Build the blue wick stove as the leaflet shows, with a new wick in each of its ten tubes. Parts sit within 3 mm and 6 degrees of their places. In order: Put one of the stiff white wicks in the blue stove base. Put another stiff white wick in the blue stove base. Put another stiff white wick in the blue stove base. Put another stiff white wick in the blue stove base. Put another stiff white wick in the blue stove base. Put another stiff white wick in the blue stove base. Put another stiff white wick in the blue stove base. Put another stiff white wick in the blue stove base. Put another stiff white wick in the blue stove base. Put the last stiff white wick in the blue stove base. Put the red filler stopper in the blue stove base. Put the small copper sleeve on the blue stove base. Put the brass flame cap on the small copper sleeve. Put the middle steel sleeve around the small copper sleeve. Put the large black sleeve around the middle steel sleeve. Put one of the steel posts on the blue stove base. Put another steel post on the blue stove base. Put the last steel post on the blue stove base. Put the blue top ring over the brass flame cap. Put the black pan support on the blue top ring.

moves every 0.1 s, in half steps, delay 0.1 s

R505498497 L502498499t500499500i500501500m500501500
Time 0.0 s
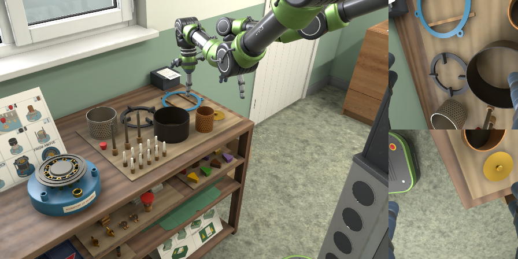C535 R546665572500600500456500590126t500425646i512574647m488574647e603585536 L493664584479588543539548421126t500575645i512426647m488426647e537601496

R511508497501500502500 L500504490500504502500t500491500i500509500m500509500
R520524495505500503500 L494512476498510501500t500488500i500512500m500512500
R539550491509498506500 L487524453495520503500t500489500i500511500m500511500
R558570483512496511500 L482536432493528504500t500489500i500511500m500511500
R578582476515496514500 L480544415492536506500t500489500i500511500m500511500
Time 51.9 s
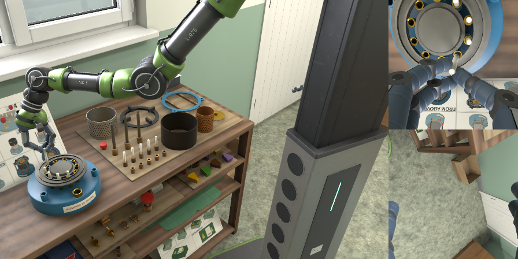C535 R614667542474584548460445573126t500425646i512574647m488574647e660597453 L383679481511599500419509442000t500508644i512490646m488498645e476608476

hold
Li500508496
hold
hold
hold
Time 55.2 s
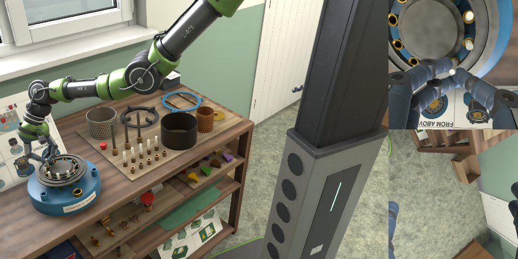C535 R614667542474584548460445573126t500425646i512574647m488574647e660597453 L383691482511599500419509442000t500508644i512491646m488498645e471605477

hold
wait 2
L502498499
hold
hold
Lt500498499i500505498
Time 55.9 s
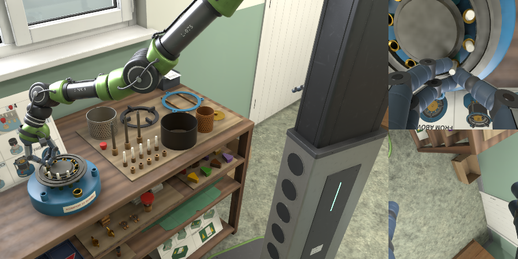C535 R614667542474584548460445573126t500425646i512574647m488574647e660597453 L383692482511599500419509442000t500508644i512491646m488498645e471604477

L502496500t500499500i500501500m500501500
Lt500501500i500499500m500498500
L502492500t500502500i500497500m500497500
L506480501t500504500i500496500m500495500
L511464505t500507500i500494500m500490501
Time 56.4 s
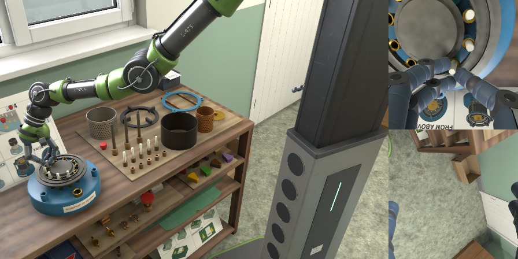C535 R614667542474584548460445573126t500425646i512574647m488574647e660597453 L383691482511599500419509442000t500510645i512488646m488496645e471605477

L537458517500502500500m500490501
L567456531500504500500i500498500m500491501
L592458545500506500500t500502501i500499500
L606460555500506500500m500497501
L613470559500506500500t500501501
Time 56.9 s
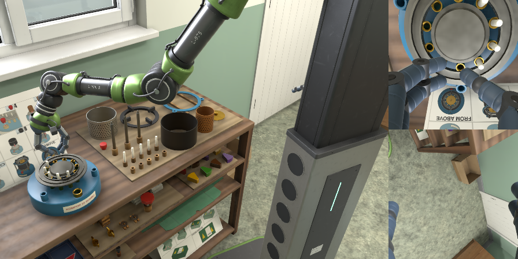C535 R614667542474584548460445573126t500425646i512574647m488574647e660597453 L393683487510599500417508444015t500517645i512484646m488485646e483613477

L616484564
L614504565m500499500
L609524568500498498500
L606542563500496498500
L605554559
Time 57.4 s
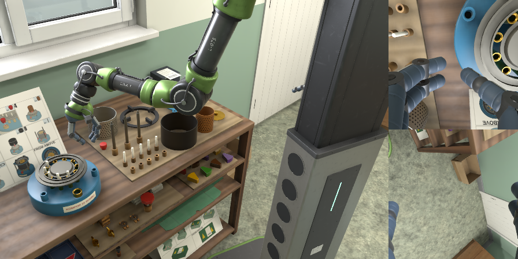C535 R614667542474584548460445573126t500425646i512574647m488574647e660597453 L417683501510599500417508446017t500517646i512483646m488484646e503622477

L603564548500496500500
L601568540500496500500
L592566529
L577560523
L550552514502498500500
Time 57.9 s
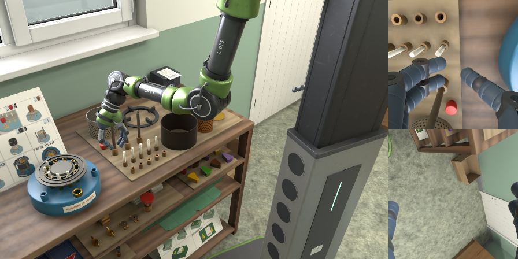C535 R614667542474584548460445573126t500425646i512574647m488574647e660597453 L437696511510599499418508443017t500517646i512483646m488483646e516625474

L525544506
L510530502
hold
hold
hold
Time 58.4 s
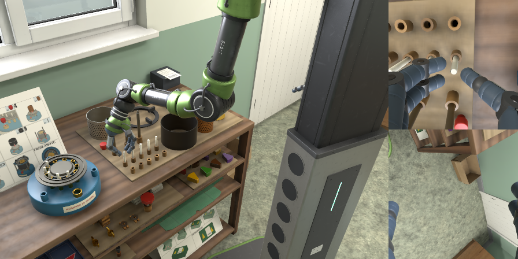C535 R614667542474584548460445573126t500425646i512574647m488574647e660597453 L442704512510600500418508443017t500517646i512483646m488483646e519625474

hold
L500502500t500494499i500504500m500504500
L498504500
Lt500495500i500504500m500504500
Lt500496500i500504500m500504500
Lt500496500i500504500m500504500
L502496500t500495500i500504500m500504500
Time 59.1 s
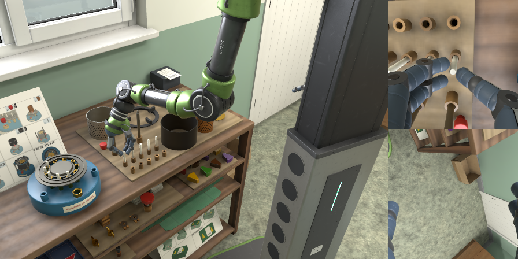C535 R614667542474584548460445573126t500425646i512574647m488574647e660597453 L442704512510600500419508443005t500511645i512488646m488488646e518625474

L502478500t500496500i500505500m500505500
L499458498t500501500i500499500m500505500
L484438490500506500500m500505500
L468426480500512500500t500496498i500504498m500501499
L448414469499518498500t500492497i500507498m500502498
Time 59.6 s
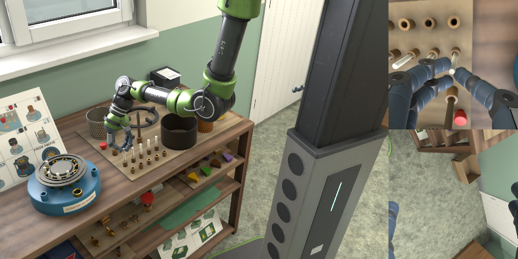C535 R614667542474584548460445573126t500425646i512574647m488574647e660597453 L441699512510600500418508443001t500510646i512489647m488494647e519625473

L430408460499520498500t500490496i500509497m500503497
L415410454500520500500
L403418451500518500500t500493497i500509496m500502499
L393436449500514500500
L384454451500512500500
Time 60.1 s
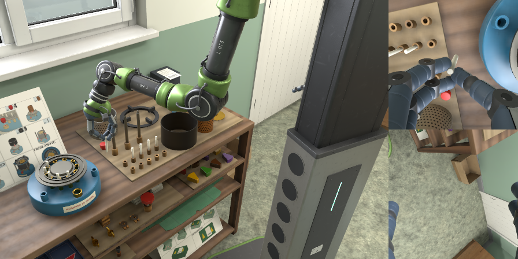C535 R614667542474584548460445573126t500425646i512574647m488574647e660597453 L426681504511599499411509455000t500506644i512489647m488496644e513624474

L379476449500512502500
L374494450498514501500
L378504453500516502500
L385510457500516502500
L412512466500514502500
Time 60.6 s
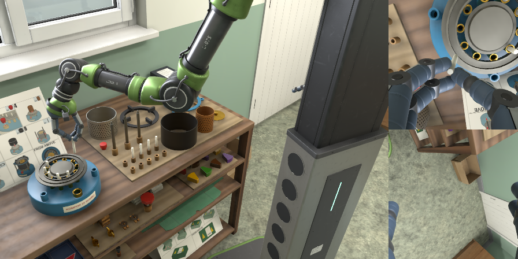C535 R614667542474584548460445573126t500425646i512574647m488574647e660597453 L398676493511599497407509465000t500506644i512489647m488496644e489616477

L438514474500510502500
L468510486
hold
hold
hold
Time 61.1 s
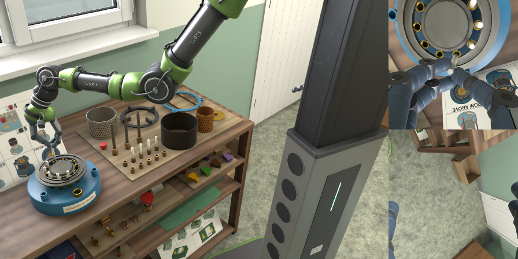C535 R614667542474584548460445573126t500425646i512574647m488574647e660597453 L387679488510599497405509470000t500506644i512489647m488496644e482612476

hold
hold
L502500499
L502504500
L502510500
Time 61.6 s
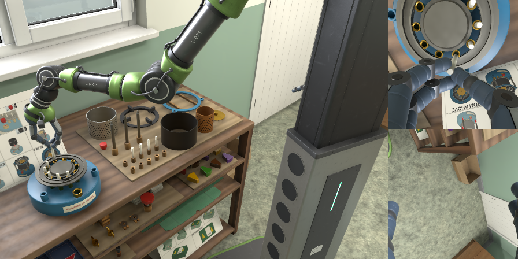C535 R614667542474584548460445573126t500425646i512574647m488574647e660597453 L387679488510599497405509470000t500506644i512489647m488496644e482612476

L502512500
L502512499
L502512499
L502512499
L502512500t500494498i500510496
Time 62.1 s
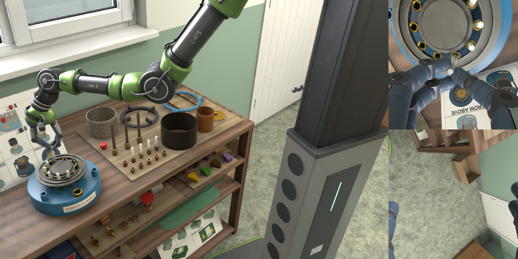C535 R614667542474584548460445573126t500425646i512574647m488574647e660597453 L387681488510599497405509470000t500506644i512489647m488496644e482612477

L502512500
L502512500
L502512500
L500512502
L500512502
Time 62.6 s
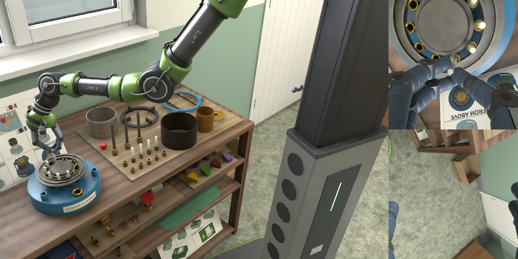C535 R614667542474584548460445573126t500425646i512574647m488574647e660597453 L387685488510599497405509470000t500506645i512490647m488496645e481612477

L500512502
L502512500
L502512500
L502512500
L502512500
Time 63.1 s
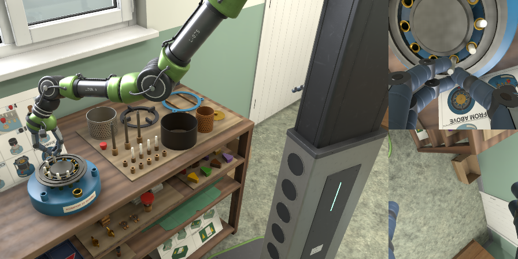C535 R614667542474584548460445573126t500425646i512574647m488574647e660597453 L387688489510599497405509470000t500506645i512490647m488496645e480611477

L502512499
L502512499
L502512499
L502512499
L502508500
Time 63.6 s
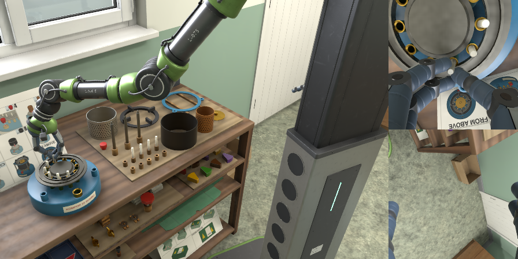C535 R614667542474584548460445573126t500425646i512574647m488574647e660597453 L387691489510599496405509470000t500506645i512490647m488496645e479610477

hold
hold
hold
L502498499t500496498i500508497
L502496499t500498499i500503499m500501500
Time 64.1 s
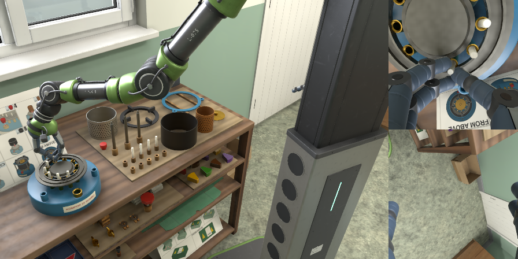C535 R614667542474584548460445573126t500425646i512574647m488574647e660597453 L386692489510599497405509470000t500506645i512490647m488496645e478610477

Lt500501500i500499500m500499500
L502494500t500502500i500498500m500498500
L502482500500502500500t500503500i500497500m500496500
L507468504500504500500t500504500i500496500m500495500
L529462515500514500500t500509500i500494500m500492501
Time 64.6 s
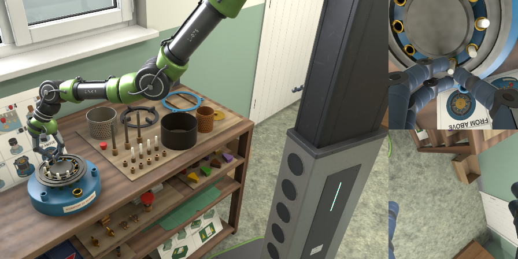C535 R614667542474584548460445573126t500425646i512574647m488574647e660597453 L386691489510599497405509471002t500509645i512487647m488494645e479610477

L556464530500524500500i500497499m500492501
L585468546500532500500m500493501
L601468556500534500500m500496501
L611474560500534500500
L615482559500534498500i500500501m500499501
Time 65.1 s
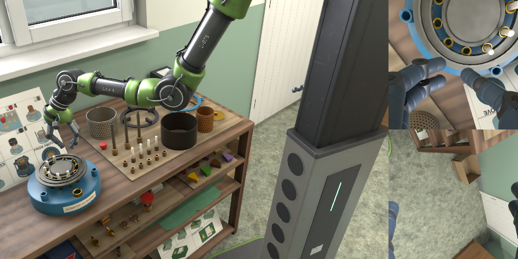C535 R614667542474584548460445574126t500425646i512574647m488574647e660597453 L400683497509599495401508489017t500517645i512483646m488485646e493618476

L618496556500534498500
L621508553502534499500
L620522548502534499500
L620530548502532500500
L616540547500528500500
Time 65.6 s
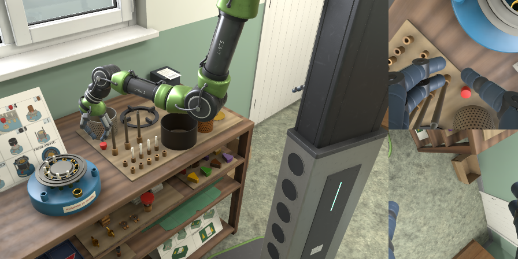C535 R614667542474584548460445573126t500425646i512574647m488574647e660597453 L425684508507599493401508514017t500518645i512483647m488484647e514624473

L614546549500524500500
L609552550500520498500
L605556551500518498500
L595554548502518499500
L580550543502518500500
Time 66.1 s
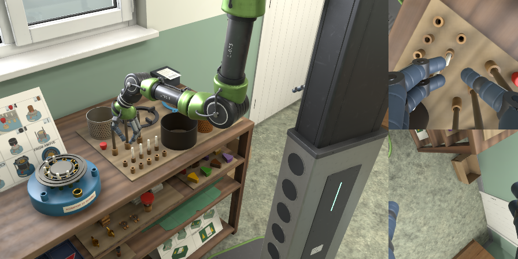C535 R614667542474584548460445573126t500425646i512574647m488574647e660597453 L448695519506599491405509530017t500518645i512483647m488484647e528626467

L555546528502514499500
L527542515
L509530504
L502516500500502500500
hold
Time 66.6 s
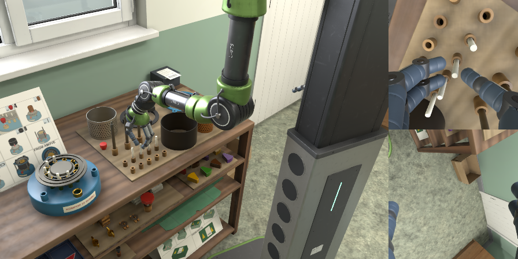C535 R614667542474584548460445573126t500425646i512574647m488574647e660597453 L457703524506599492408509537017t500518645i512483647m488484647e531626465

hold
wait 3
L498500500
hold
hold
hold
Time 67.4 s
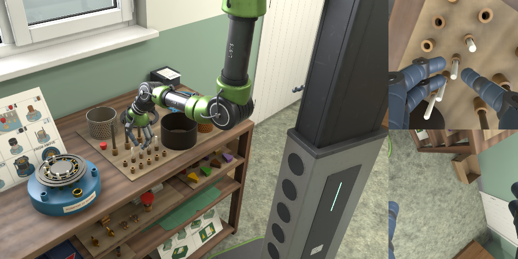C535 R614667542474584548460445573126t500425646i512574647m488574647e660597453 L456704524506599492408508538017t500518645i512483647m488484647e530626465

L502502507
L505504512
hold
L502502507
hold
hold
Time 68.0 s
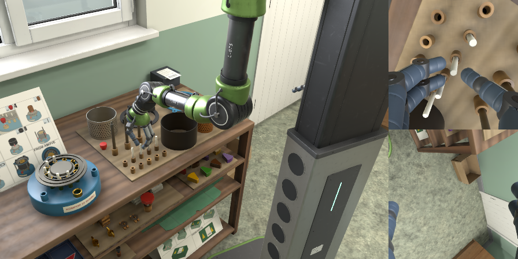C535 R614667542474584548460445573126t500425646i512574647m488574647e660597453 L457705526506599492408508538017t500518645i512483647m488484647e530626466

hold
Lt500497501i500505500m500504500
Lt500496501i500506500m500505500
Lt500495500i500506500m500505500
Lt500494500i500506500m500505500
Lt500494500i500506500m500505500
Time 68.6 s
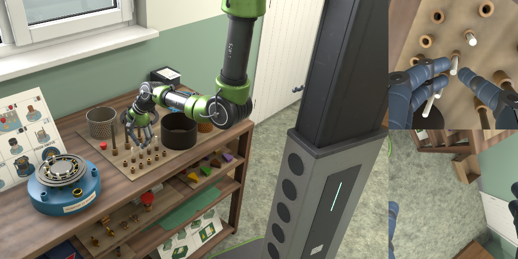C535 R614667542474584548460445573126t500425646i512574647m488574647e660597453 L457705526506599492408508538008t500513646i512489647m488488647e530626466

L500496500t500494500i500506500m500505500
L500480500t500499499i500502499m500506499
L500460500t500496498i500504498m500502499
L499436498500498500500t500493496i500507496m500503498
L495420497500496500500t500491496i500509496m500503498
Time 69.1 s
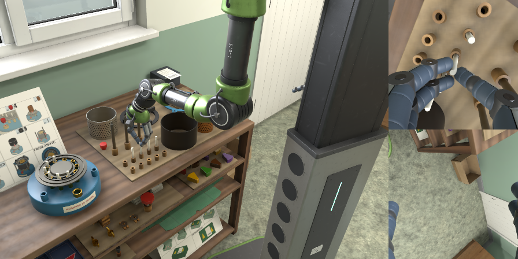C535 R614667542474584548460445573126t500425646i512574647m488574647e660597453 L457701526506599492408508538000t500509646i512491647m488495646e530626465

L481406487500492500500
L464400479500490500500m500502499
L441408465500486500500
L421424454498484500500i500510496
L405444443498478500500
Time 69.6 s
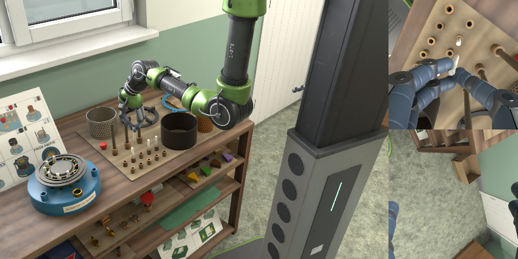C535 R614667542474584548460445573126t500425646i512574647m488574647e660597453 L448680521506600492405508530000t500508645i512491647m488497645e529626466

L396460439498474500500
L390472436500470500500
L388480437500468500500
L388488437500468500500
L388494437498470501500
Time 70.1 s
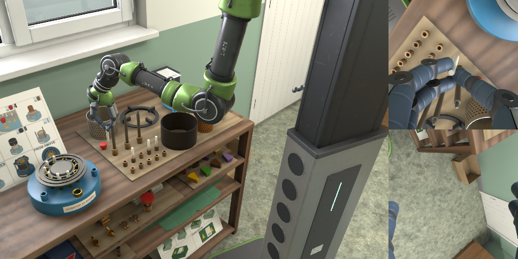C535 R614667542474584548460445573126t500425646i512574647m488574647e660597453 L425674508509599494401509509000t500508645i512491647m488497645e515625472

L385502439498476501500
L387508439498480501500
L390514444500484502500
L400516448500488502500
L421518460500490502500
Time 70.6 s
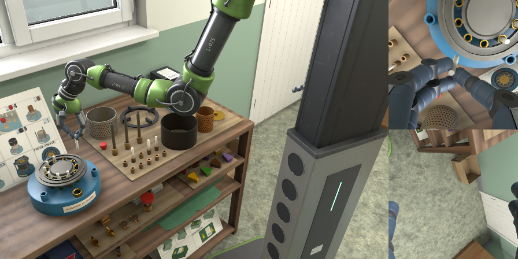C535 R614667542474584548460445573126t500425646i512574647m488574647e660597453 L404676496509599495401509495000t500508645i512491647m488497645e500621475

L447516472500492502500
L475510485
hold
hold
hold
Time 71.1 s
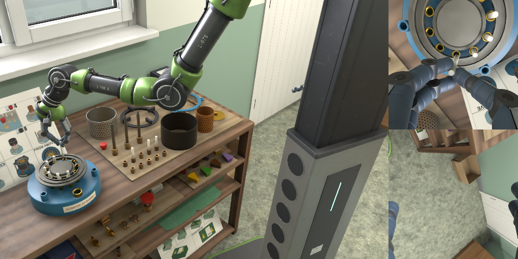C535 R614667542474584548460445573126t500425646i512574647m488574647e660597453 L394679491509599495401509491000t500508645i512491647m488497645e490617475

hold
hold
Lt500494498
hold
hold
L504498501
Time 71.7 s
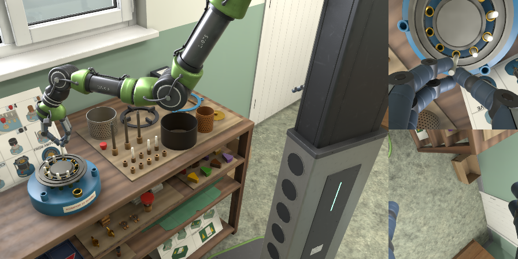C535 R614667542474584548460445573126t500425646i512574647m488574647e660597453 L394679491509599495401509491000t500508645i512491647m488497645e491617475

hold
hold
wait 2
L502502500
L502506500
L502510500
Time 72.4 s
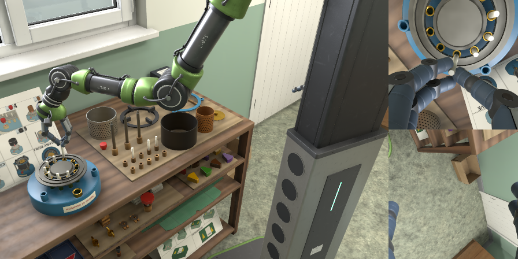C535 R614667542474584548460445573126t500425646i512574647m488574647e660597453 L395679492509599495401509491000t500508645i512491647m488497645e491617475

L502512500
L502514500
L502514499
L502512499
L502512499i500511495
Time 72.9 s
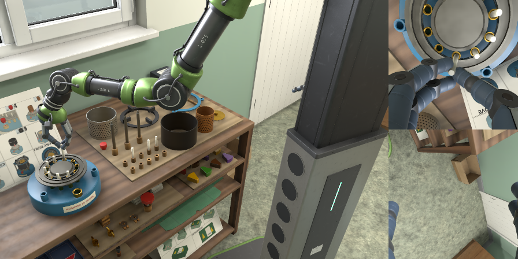C535 R614667542474584548460445573126t500425646i512574647m488574647e660597453 L394682492509599495401509491000t500508645i512491647m488497645e490617475

L502512500
L502512500
L502512500
L502514500
L500514500
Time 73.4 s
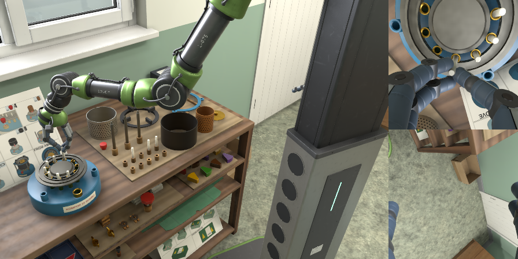C535 R614667542474584548460445573126t500425646i512574647m488574647e660597453 L394685492509599495401509491000t500508645i512492647m488497645e490617476

L500512502
L500512500
L502512500
L502512500
L502512500
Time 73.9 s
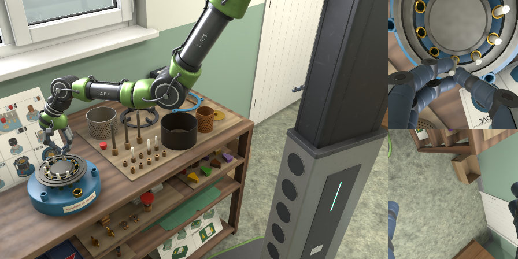C535 R614667542474584548460445573126t500425646i512574647m488574647e660597453 L394689492509599495401509491000t500508645i512492647m488497645e489616476

L502512500
L502512500
L502514499
L502512499
hold
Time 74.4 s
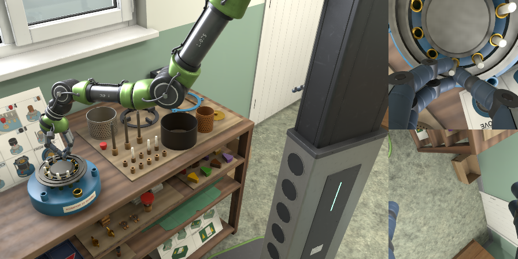C535 R614667542474584548460445573126t500425646i512574647m488574647e660597453 L394692492509599495401509491000t500508645i512492647m488497645e488616476

L502502500
hold
hold
Lt500495498
Lt500497499i500505498
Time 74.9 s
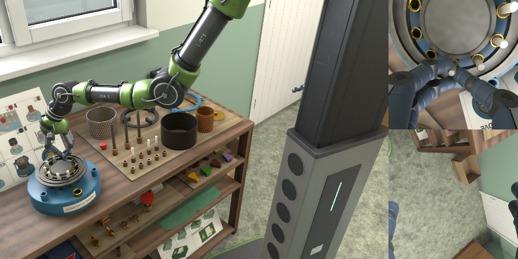C535 R614667542474584548460445573126t500425646i512574647m488574647e660597453 L394692492509599495401508491000t500508645i512492647m488497645e488616476

L502496500t500501500i500499500m500499500
Lt500502500i500498500m500498500
L502494500t500503500i500497500m500496500
L504480501t500504500i500497500m500495501
L509468504t500507500i500493500m500491501
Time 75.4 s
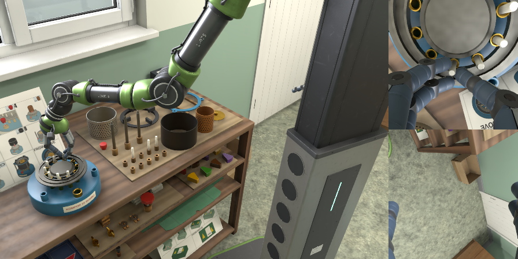C535 R614667542474584548460445573126t500425646i512574647m488574647e660597453 L394691492509599495401509491004t500511645i512488647m488494645e489616476

L526466519i500495499m500492501
L551474535m500493501
L579482555
L600486570m500497501
L613492576500502500500
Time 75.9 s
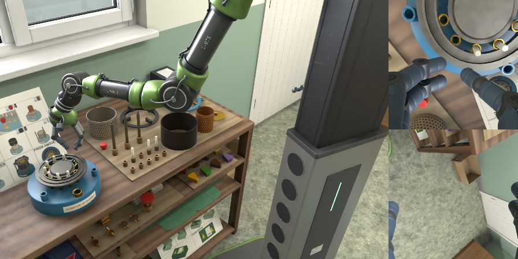C535 R614667542474584548460445573126t500425646i512574647m488574647e660597453 L405686500509599495401508491016t500517645i512484646m488485646e499620476

L620502571500504500500
L624514564500506498500
L626526556500506498500
L626540548
L624550541
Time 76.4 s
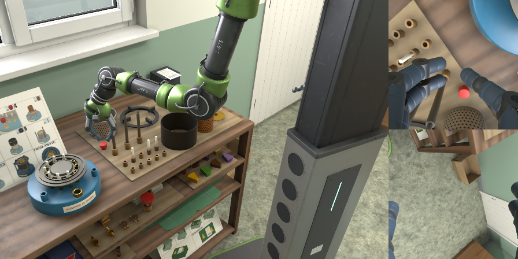C535 R614667542474584548460445573126t500425646i512574647m488574647e660597453 L428689513509599494401508494017t500517645i512483646m488484647e513624475

L614556532500496500500
L597558524500494500500
L566554514502494500500
L535548507502496499500
L514532503
